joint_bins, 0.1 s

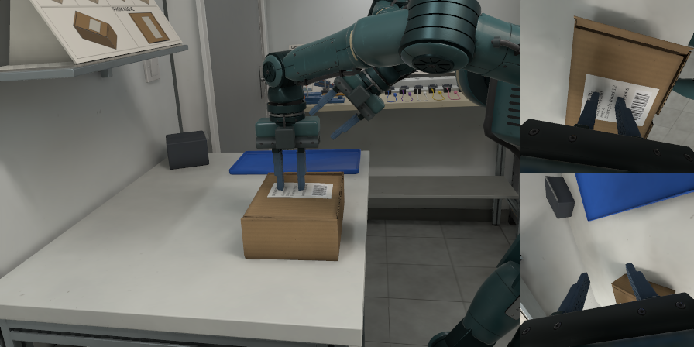R joints 128 44 -117 140 -122 83 18, 437 -176 152, 76 -14 -63, -63 11 -77, 60. L joints 113 7 -117 70 -60 77 -46, 525 21 86, 0 0 -100, -98 19 0, 28. Torso joints 382. Base. Camera 547 878 387, 4 -95 -31, -100 -1 -8

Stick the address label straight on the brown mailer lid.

128 128 128 128 128 128 128 138 130 129 129 129 129 130 128 65 128 128 128 128
